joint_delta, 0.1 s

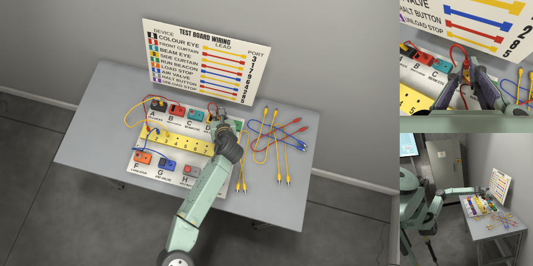R joints -84 108 90 91 108 52 -51, 819 425 985, 66 39 -64, 52 -85 3, 13. Torso joints 603. Base. Camera 385 297 2020, 31 15 -94, 41 -91 -1

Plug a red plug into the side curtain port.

R487475525540598462434495 B500500500
